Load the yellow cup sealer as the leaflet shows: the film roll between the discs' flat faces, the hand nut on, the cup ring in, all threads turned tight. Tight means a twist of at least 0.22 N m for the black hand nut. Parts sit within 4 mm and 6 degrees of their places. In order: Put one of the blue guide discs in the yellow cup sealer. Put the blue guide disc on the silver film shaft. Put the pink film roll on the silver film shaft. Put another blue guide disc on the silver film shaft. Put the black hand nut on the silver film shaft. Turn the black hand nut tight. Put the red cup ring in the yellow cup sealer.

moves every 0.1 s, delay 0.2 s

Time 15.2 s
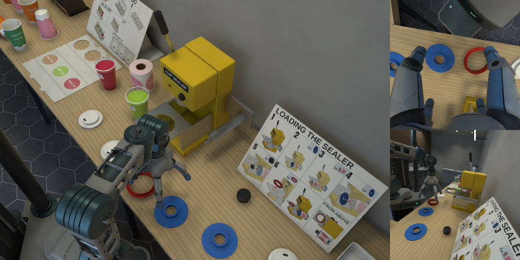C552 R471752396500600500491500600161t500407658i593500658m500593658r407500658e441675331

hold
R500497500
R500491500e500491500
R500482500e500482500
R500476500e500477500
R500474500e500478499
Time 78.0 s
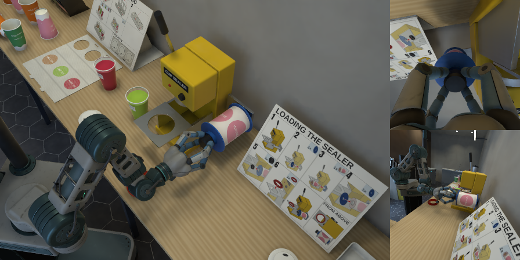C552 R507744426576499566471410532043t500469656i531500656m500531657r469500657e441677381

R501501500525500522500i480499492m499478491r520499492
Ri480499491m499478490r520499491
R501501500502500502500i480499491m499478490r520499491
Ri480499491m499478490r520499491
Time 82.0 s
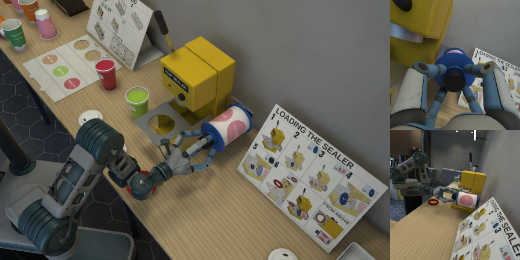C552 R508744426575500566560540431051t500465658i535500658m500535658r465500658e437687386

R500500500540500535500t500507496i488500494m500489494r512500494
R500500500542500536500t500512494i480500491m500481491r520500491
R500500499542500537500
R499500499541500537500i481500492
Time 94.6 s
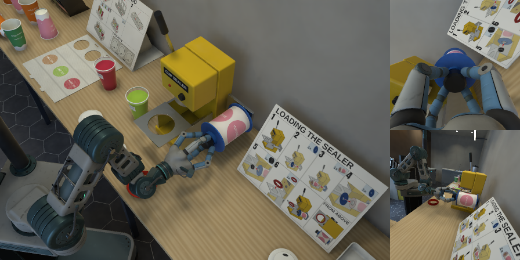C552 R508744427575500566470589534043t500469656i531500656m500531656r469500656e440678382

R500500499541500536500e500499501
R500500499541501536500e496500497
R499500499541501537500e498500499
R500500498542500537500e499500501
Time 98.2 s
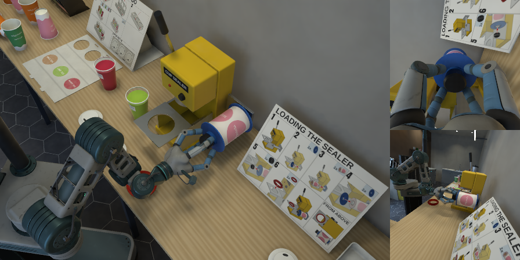C552 R508744427575500566476593528061t500460658i541500658m500540657r460500658e437685385

R500500500459500465500e500499500
R500500500459499465500
R500499500459499465500e502503502
R500500500459500464500
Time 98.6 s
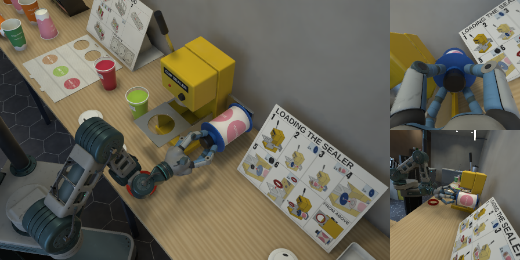C552 R508744427576500566526591469061t500460658i541500658m500540657r460500658e438685386

R500500500463500466500e499507500
R499500500476500479500
hold
R500500500
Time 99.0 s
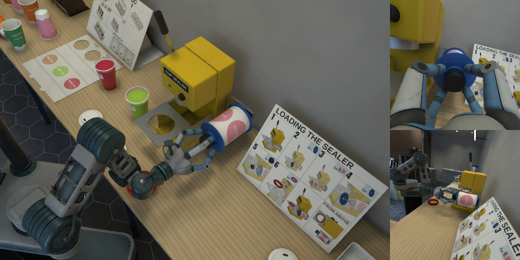C552 R508744427575500566560540431061t500460658i541500658m500540657r460500658e438687386

hold
hold
hold
R500500500501500501500t500512500i488500500m500488500r512500500
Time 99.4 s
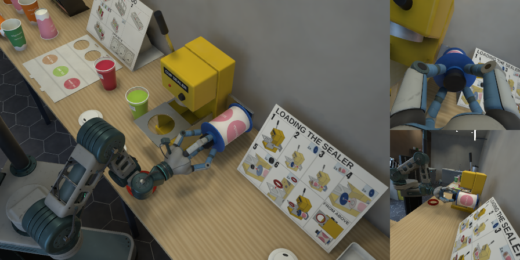C552 R508744427575500566561536429061t500460658i541500658m500540657r460500658e438687387

R500500500505500505500
R500500500519500517500t500505500i494500500m500495500r505500500
R500500500534500529500t500503498i495500498m500495498r505500498
R501500500541500535500t500508496i487500494m500487494r513500494
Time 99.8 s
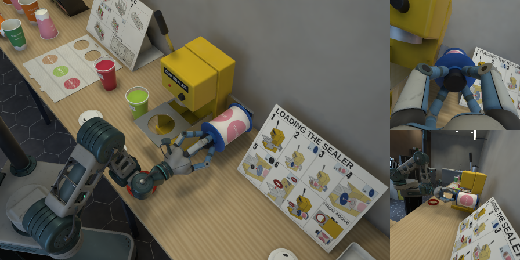C552 R508744427575501566557551435047t500467658i533500658m500533658r467500658e438686386

R501500500541500536500t500514494i479500491m500479491r521500491
R500500500541500536500
R500500499541500536500i481500492m500481492
R500500499541500536500
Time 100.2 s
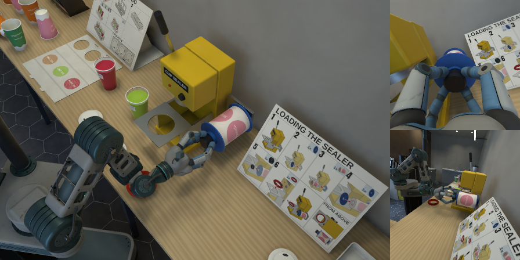C552 R508744427575500566516597482044t500468657i532500657m500531657r469500657e438681383

R500500499541500536500t500512495
R500500499541500536500e502495501
R500500499541500536500e499499500
R500500499541500536500
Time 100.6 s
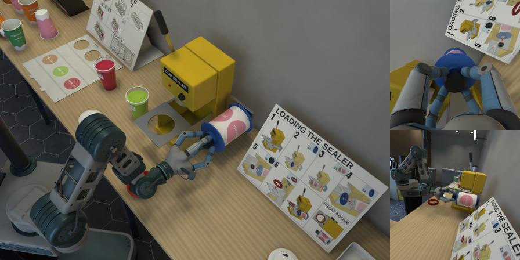C552 R508744427575500566464584541044t500468657i531500657m500531657r469500657e440678382

R500500499541500536500e499500500
R500500499541500536500
R500500499542501536500e498499498
R500500499542501537500e497499497
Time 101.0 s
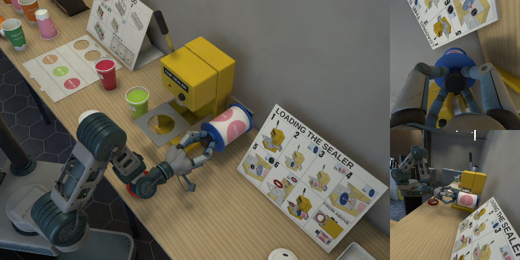C552 R508744427575500566435519574044t500468657i532500657m500531657r469500657e441678383

R500500499541500537500e498501500
R500500499541500536500
R500500499541500536500e500501500
R500500499542500536500
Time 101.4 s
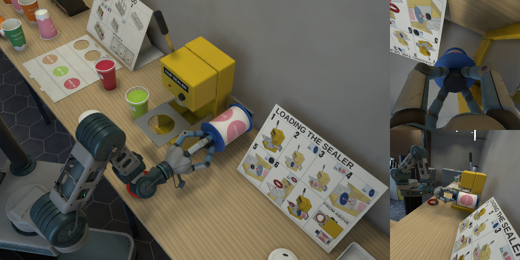C552 R508744427575500566447442561044t500468657i531500657m500531657r469500657e440678382

R500500499542500536500e499500500
R500500499541500537500e498501502
R499500499538500534500
R499500499525500522500
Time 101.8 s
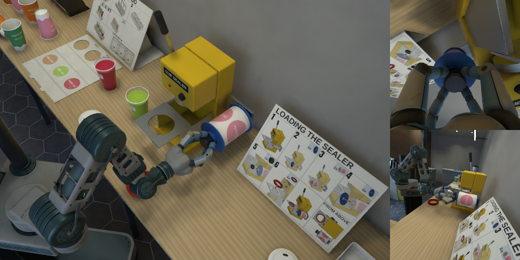C552 R508744427575500566491401510044t500468656i532500657m500531657r469500657e440678382

hold
hold
hold
R499500499499500499500t500506498i490500496m500490496r510500496
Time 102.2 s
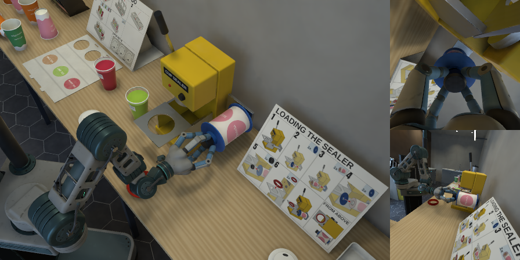C552 R509744427575500566510401488044t500468656i532500657m500531657r469500657e441678382

R499500499498500498500t500501500i499500500m500501500r499500500
R499500499495500496500t500498500i502500500m500502500r498500500
R500500499490500492500t500496500i504500500m500504500r496500500
R500500500478500481500t500493500i507500500m500507500r493500500
R500500500466500470500i507500500r493500500
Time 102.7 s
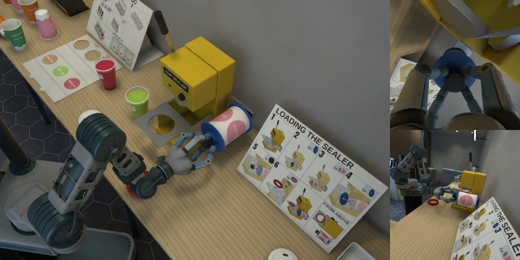C552 R508744427575500566506400493048t500466657i534500657m500533657r467500657e440678382

R500500500460500465500i504500500
R500500500459500465500
R500500501459500465500
R500500501460500464500
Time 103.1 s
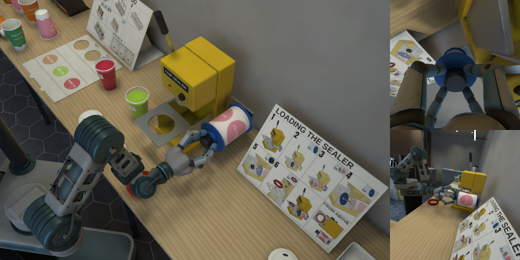C552 R508744427575500566465416541061t500460657i540500657m500540657r460500657e439681383

R500499500460500464500
R500499499460500464500e499507502
R501499500460500465500e500499499
R501500500460500465500e499498499
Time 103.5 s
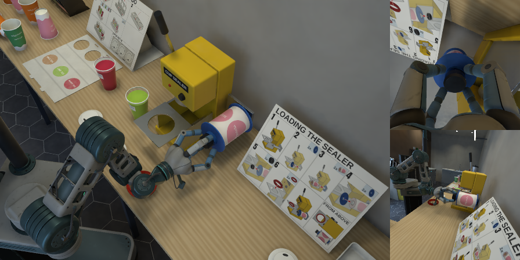C552 R508744427575501566435480574061t500460657i540500657m500540657r460500657e438685386

R500500500460500464500e498499498
R500500500459500464500e498500499
R500500500459500464500e501502501
R500501500459500465500e501500500
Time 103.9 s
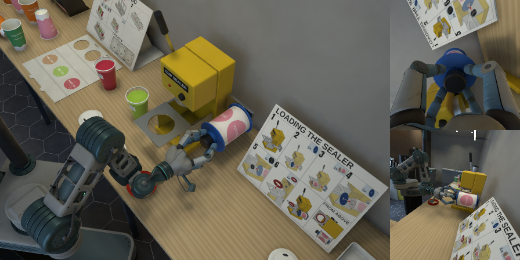C552 R508744427575500566445556562061t500460657i540500657m500540657r460500657e438685385

R500500500460500465500e499498498
R499499499459500465500e500500501
R500499500459500464500e501502501
R500501501459500464500e500501499
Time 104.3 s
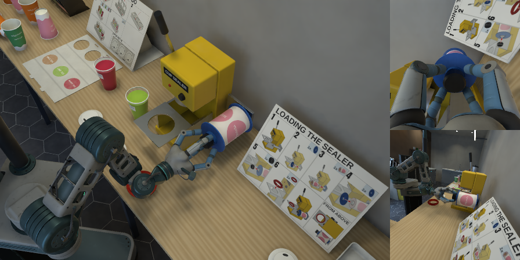C552 R508744427575500566488598514061t500460657i540500657m500540657r460500657e438685385

R500500500459500464500e499502500
R500500499459500465500e501503503
R500501500459500465500e502505503
R500499500462499467500e501504503
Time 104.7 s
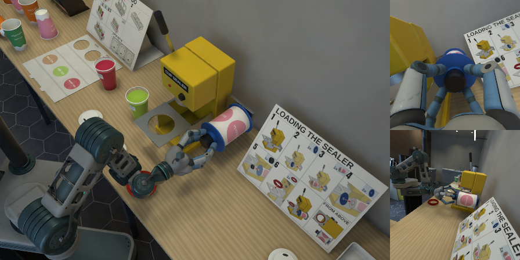C552 R508744427575500566538581456061t500460657i540500657m500540657r460500657e438686386

R500499500476500479500
hold
R500500500499500499500
hold
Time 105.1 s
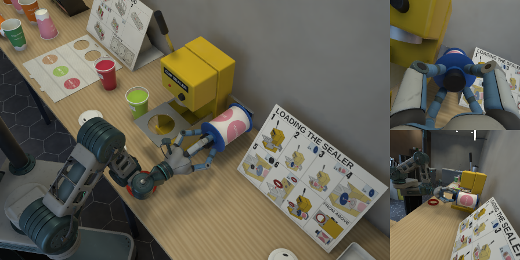C552 R508744427575500566561535429061t500460657i540500657m500540657r460500657e438687387

Rt500505500i495500500m500495500r505500500
R500500501502500502500t500511500i489500500m500489500r511500500
R500500500506500505500t500511500i489500500m500489500r511500500
R500500499519500516500t500501500i497500500m500498500r503500500
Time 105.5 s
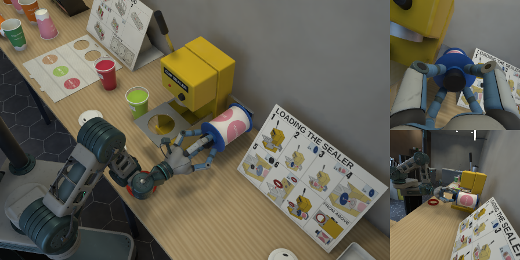C552 R508744427575500566561536429056t500463657i538500657m500538657r462500657e438687387

R500500499533500529500t500504498i492500497m500492497r508500497
R500500500540500535500t500510495i484500493m500484493r515500493
R500500500542500536500t500513494i480500491m500480491r520500491
R499500499541500536500t500512495m500482492
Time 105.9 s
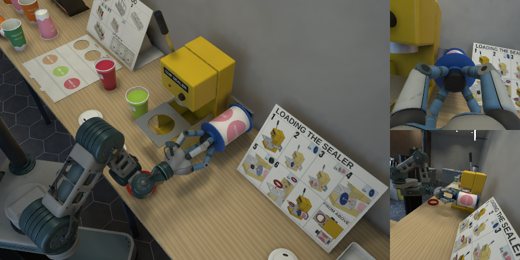C552 R508744427575500566545573448045t500468657i532500657m500531657r468500657e438684384

R499500499541500536500i482500492
R499500499541500536500
R499500499541500536500m500483493
R499500499541500536500
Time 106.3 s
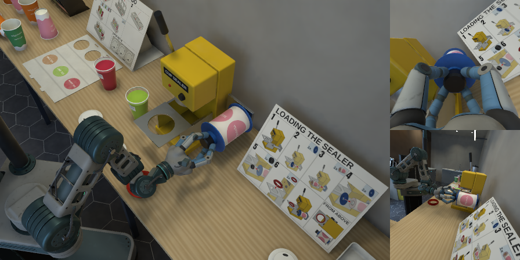C552 R509744427575500566496600505043t500469656i531500657m500530656r469500656e439679381

R499500499541500536500
R500500499541500536500e504499503
R500500499542500536500
R500500499542500536500e500500500
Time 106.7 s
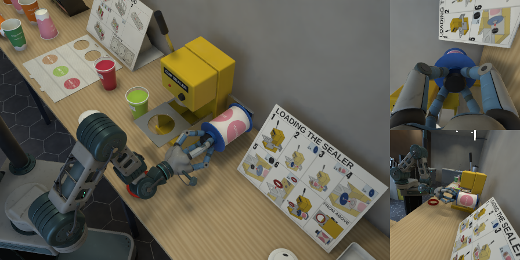C552 R509744427575500566450564558043t500469656i531500656m500530656r469500656e442677382

R500500499541500536500e498499500
R500500499541500536500
R500500499541500536500e499500500
R500500499542500537500
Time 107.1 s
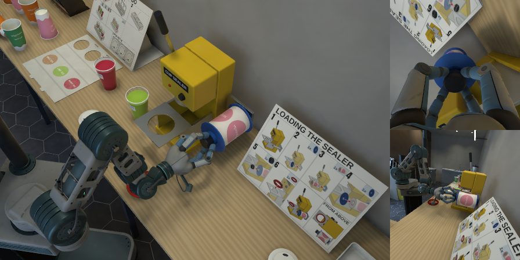C552 R508744427575500566435489575043t500469656i531500656m500530656r469500656e442677383

R500500498542500537500e499501500
R500500499541500536500
R500500499541501536500e500500498
R500500499541500536500e498501499
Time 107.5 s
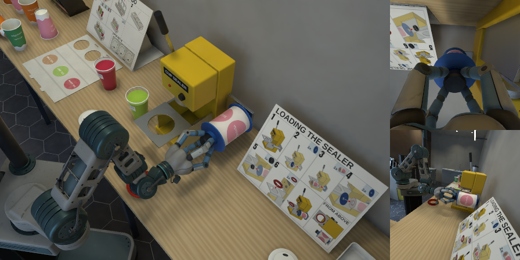C552 R509744427575500566460420545043t500469656i531500656m500530656r469500656e442677383

R499500499539500534500
R500501499525500522500
hold
hold
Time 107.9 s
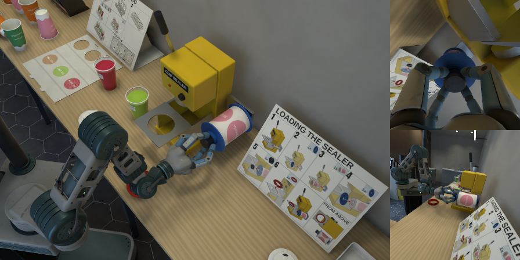C552 R509744427575500566507401492043t500469656i531500656m500530656r469500656e442677383

hold
Rt500506498i491499497m500491497r509499497
R499500499498500499500t500500501i499500500m500501500r499500500
R499500499495500496500t500498500i502500500m500502500r498500500e493503496
R500500499491500492500t500496500i504500500m500504500r496500500
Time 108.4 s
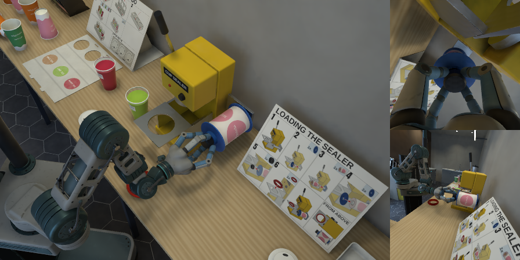C552 R509744427575500566509401490044t500468657i532500657m500531657r468500657e442677383

R500500499480500483500t500493500i507500500m500506500r494500500
R500501501470500474500t500492500i507500500m500507500r494500500
R500500501465500469500t500496500
R500499499464500468500t500499501m500503501r497500501
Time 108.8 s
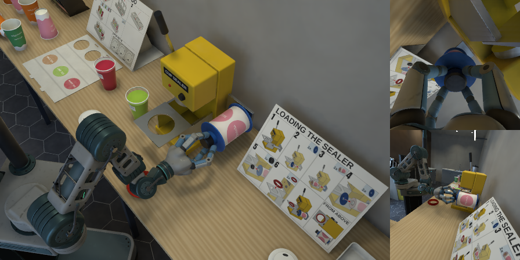C552 R509744427575500566485403517057t500461657i538500657m500537657r463500657e440679382

R500500500464500469500t500500501
R500500501464500469500
R500499500465500469500
R501499500467500471500
